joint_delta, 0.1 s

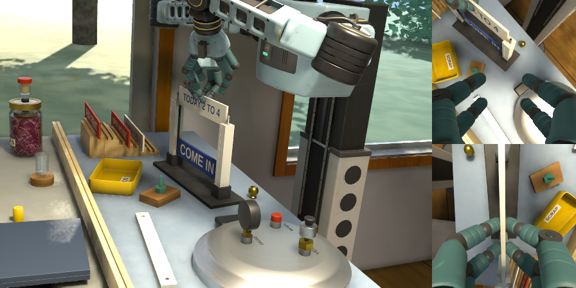R joints 88 33 -83 132 92 -96 91, 299 -60 249, 1 -1 -100, 99 15 1, 0, tips 19 -9 129, 19 6 130, -19 6 131, -19 -9 130. L joints 88 57 -72 114 -60 97 -158, 363 148 332, -27 -32 -91, -76 66 0, 43, tips 18 30 131, 19 -30 131, -19 -30 131, -19 30 131. Torso joints 735. Base. Camera 825 1220 556, -39 -87 -30, -92 39 8

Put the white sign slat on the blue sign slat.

R496501494500492504499500t500525484i500462469m500461467r500539468 L500500500500500500500501t500501500i500500500m500500500r500501500
